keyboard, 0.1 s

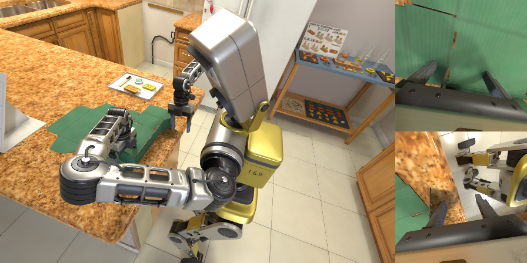R 6 633 665, 7 95 -30, 93 -17 -33, 66. L -207 662 502, 0 100 0, 34 0 94, 109. Base. Camera 677, 9 69 71, 99 -13 0

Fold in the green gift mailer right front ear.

L> d1 f3
